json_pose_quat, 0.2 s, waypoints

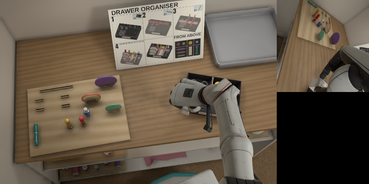R 433 -113 149, 4 -21 -98, 70 70 -13, 12, tips 22 43 176, 22 89 178, 10 64 89, -14 61 79, -31 60 72. Base. Camera 55 246 1391, 38 -15 -91, -39 -92 -1
{"arm": {"position": [0.433, -0.113, 0.149], "rotation": [0.059, 0.375, 0.920, -0.092], "gripper": 0.012, "thumb": [0.022, 0.043, 0.176], "index": [0.022, 0.089, 0.178], "middle": [0.010, 0.064, 0.089], "ring": [-0.014, 0.061, 0.079], "little": [-0.031, 0.060, 0.072]}, "base": [0.000, 0.000, 0.000]}

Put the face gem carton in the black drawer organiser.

{"arm": {"position": [0.420, -0.174, 0.150], "rotation": [0.050, 0.370, 0.922, -0.101], "gripper": 0.000, "thumb": [0.022, 0.051, 0.174], "index": [0.023, 0.081, 0.176], "middle": [0.009, 0.064, 0.090], "ring": [-0.015, 0.060, 0.080], "little": [-0.030, 0.059, 0.073]}, "base": [0.000, -0.001, 0.000]}
